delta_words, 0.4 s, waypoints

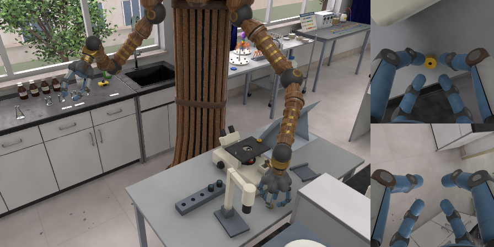R -566 604 1268, -35 71 -61, -91 -10 40, 50, tips 0 -35 179, 35 0 179, 0 35 179, -35 0 179. L 395 1025 970, 0 100 1, 58 0 82, 41, tips 0 30 179, 30 0 179, 0 -30 179, -30 0 179. Base. Camera 1073, -1 52 85, 100 2 0

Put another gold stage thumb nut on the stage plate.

R right 0 tipaway 0 close 1t500500500i500500500m500500500r500500501 L left 5 down 22 near 1 tipaway 0t500500500i500500500m500501500r500500500 B500500500
